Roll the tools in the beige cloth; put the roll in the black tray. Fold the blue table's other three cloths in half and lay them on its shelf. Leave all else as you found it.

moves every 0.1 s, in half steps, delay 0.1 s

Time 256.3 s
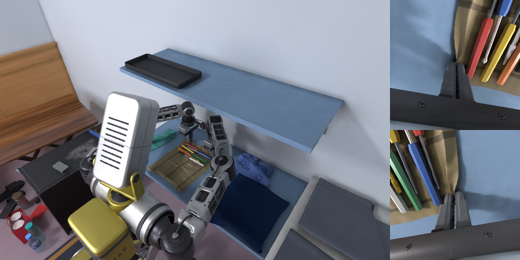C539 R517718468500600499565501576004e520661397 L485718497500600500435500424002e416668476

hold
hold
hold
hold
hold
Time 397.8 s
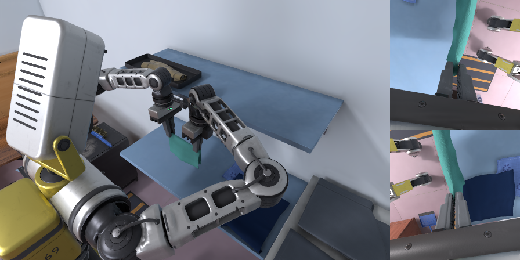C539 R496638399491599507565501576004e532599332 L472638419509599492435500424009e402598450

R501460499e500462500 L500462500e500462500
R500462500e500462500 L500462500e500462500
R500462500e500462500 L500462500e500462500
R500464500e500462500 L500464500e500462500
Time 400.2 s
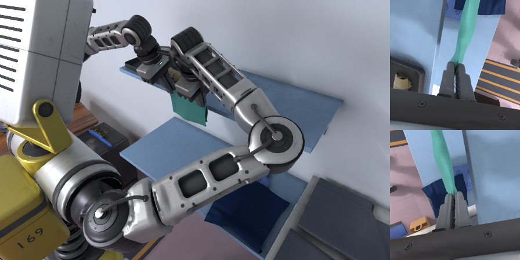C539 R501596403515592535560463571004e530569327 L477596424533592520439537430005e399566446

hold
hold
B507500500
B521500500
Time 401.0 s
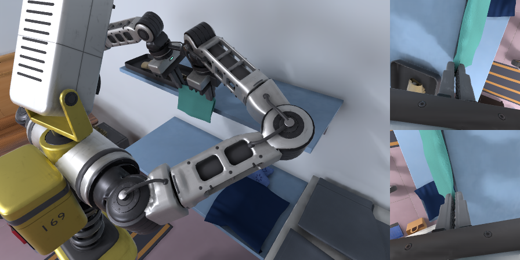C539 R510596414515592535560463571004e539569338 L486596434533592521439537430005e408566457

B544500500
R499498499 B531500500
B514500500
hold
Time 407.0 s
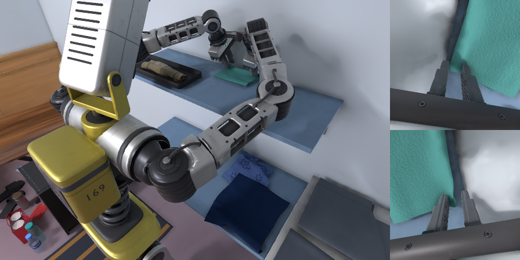C539 R557603469522587544557452567022e544576375 L533603489540587529444548433022e442575465

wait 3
R499486499499500501500 L499486499
R497472497 L496472496499502501500
R492470494496500504500 L492470491496502504500e502480490
R489476488491500505500 L491476487493500507500e502480487
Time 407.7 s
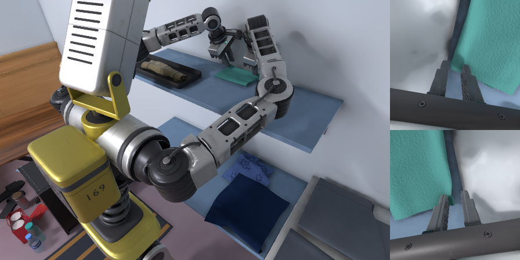C539 R557600468522587544557452567022e543575376 L532601489540587529443548433022e442574465

R480486478488500508500 L480486478490500509500
R471494467487500512500 L471494467487500512500
R467496460485502513500 L466498461485500513500
R466500458485500513500 L464500460485500513500
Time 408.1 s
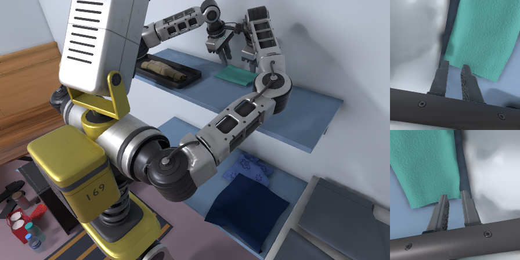C539 R552597464516592536560462571022e542572376 L528597484534592521440539430022e442570463

R467510463485500513500 L466508461484500515500
R470516466484500515500 L470516466484500515500
R476518470487500512500 L476520473487500512500
R483516478491500508500 L481516479491500508500
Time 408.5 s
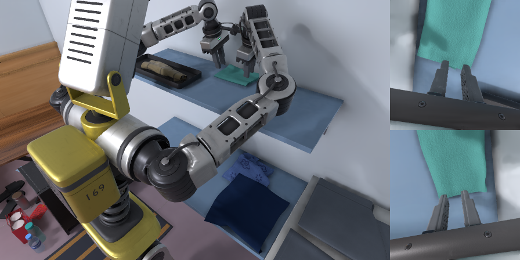C539 R545598455506597525563477574022e543572374 L521599475524597510437524426022e440571465

R489510488494500505500 L491508487496500504500
hold
hold
hold
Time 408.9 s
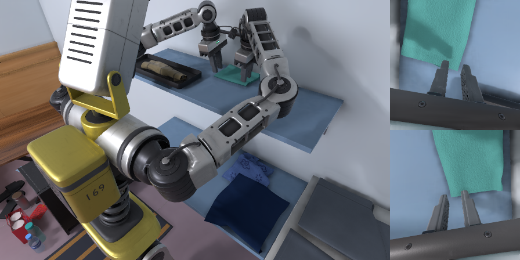C539 R542601452502598520564483575022e544573373 L518601472520598506436518425022e439572466

R492504494493500504490 L493504493493500507490
R485508486488500508485 L490510485487500512485
R485514486488500511500 L490514482487500512500
R489516488488500511495 L490516485488500511495e507502496
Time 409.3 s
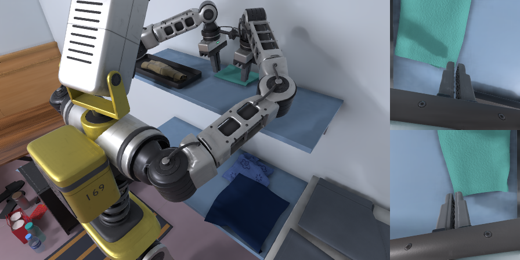C539 R541602450500599516565488575003e544573374 L517602471516599501435511425003e441572465

R492520491490500509500 L492518488490500509500
R496522493493500507500 L495520494493500507500
R498518494 L499520496496500504500
R499514496499500501500 L500514497
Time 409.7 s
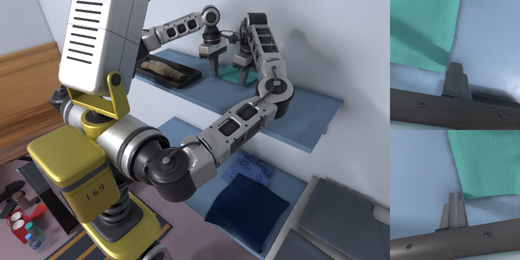C539 R539606448493599508565498576000e543575376 L515606468509599493435501424000e442574465

R499508499499500501500 L499508499
R500502500
hold
hold
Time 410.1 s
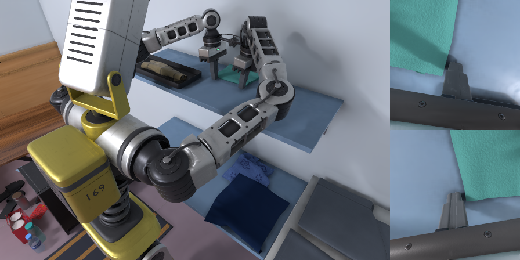C539 R539608448492599507565500576000e544576376 L515608468509599493435500424000e442575465

R503502503 L503502500
R504504504 L505504503
R505504506 L505504506
R507502507 L507502507
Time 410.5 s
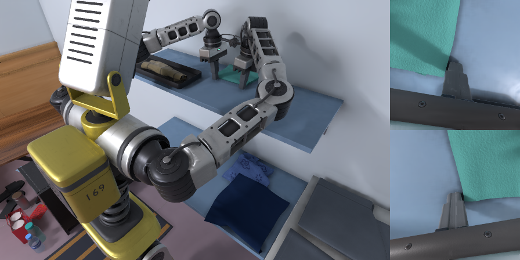C539 R539608448492599507565500576000e544577376 L516608468509599493435500424000e443575465

R507500507 L508500509
R508500509 L509500510
R509500510 L511500512
R509500510 L511500512
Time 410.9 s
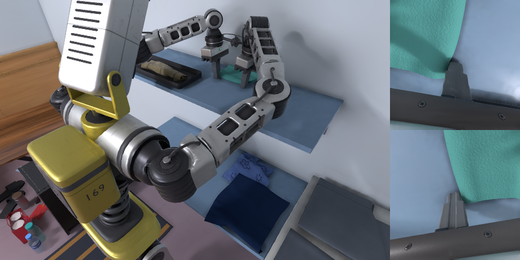C539 R541608450492599507565500576000e542577378 L518608470508599493435500424000e445575463

R509500510 L509500513
R508500509 L511500512
R507500507 L509500510
R507500507 L508500509
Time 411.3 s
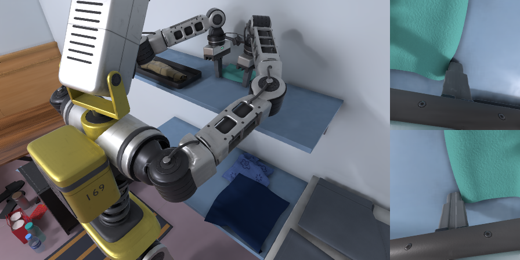C539 R543608452492599507565500576000e540576380 L520608473508599492435500424000e448575461

L505500506
R503500503 L504500504
hold
hold
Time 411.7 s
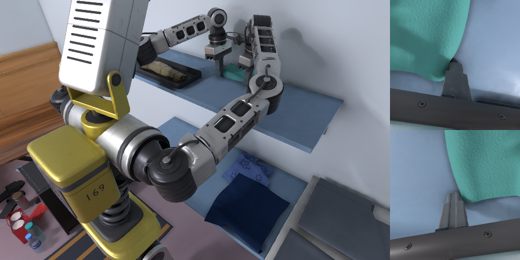C539 R544608453492599507565500576000e539576381 L521608474508599493435500424000e450575459

hold
R493498493 L493498493
R490496485501500501510 L490496485500500500510
R494492484503500500507 L491490487500498500508
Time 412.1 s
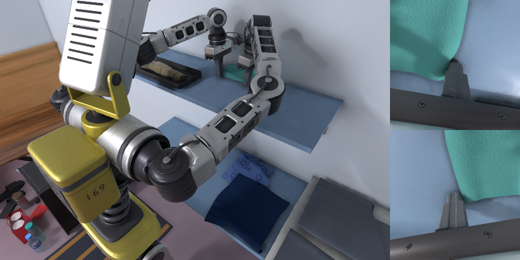C539 R543608452492599507565500576000e540576381 L520608473509599493435500424000e449575459

R500486484503500497500 L496484493500498500513
R511478482507500493506 L500480494503500497500
R520472477510500491512 L503478497504500496505
R524468473508502488500 L507482499506500498500
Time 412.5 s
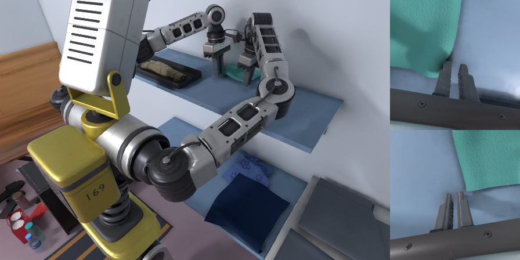C539 R544604448495599512565494576016e544575375 L519605472510599494435502424019e447574461

R522470473507502486506 L510490502510500499504
R519476476504502486500 L511498504511500501500
R515482481502502490500 L510498505510498502500
R508490491500500494500 L505498503
